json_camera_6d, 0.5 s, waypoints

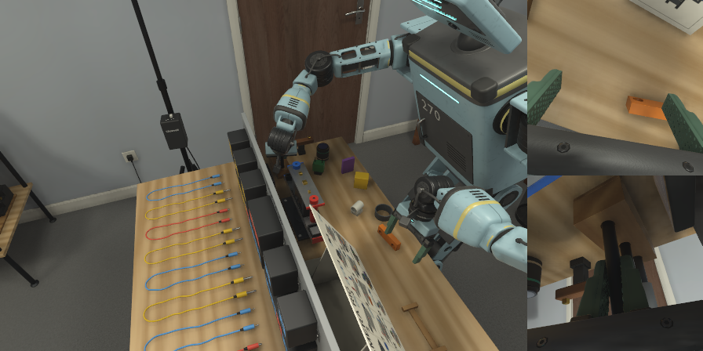R 71 -76 1315, 8 20 98, -100 6 7, 13. L 405 201 982, -14 80 59, -42 -59 69, 106. Base. Camera 937, -9 -73 -68
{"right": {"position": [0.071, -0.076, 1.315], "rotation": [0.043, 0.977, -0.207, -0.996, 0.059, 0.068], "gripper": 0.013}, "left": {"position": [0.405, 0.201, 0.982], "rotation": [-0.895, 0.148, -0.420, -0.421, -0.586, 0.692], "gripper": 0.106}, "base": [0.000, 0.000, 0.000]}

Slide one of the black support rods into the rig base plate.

{"right": {"position": [0.073, -0.134, 1.255], "rotation": [0.010, 0.977, -0.213, -0.998, 0.024, 0.059], "gripper": 0.000}, "left": {"position": [0.406, 0.202, 0.982], "rotation": [-0.895, 0.148, -0.420, -0.421, -0.585, 0.693], "gripper": 0.106}, "base": [0.000, 0.000, 0.000]}
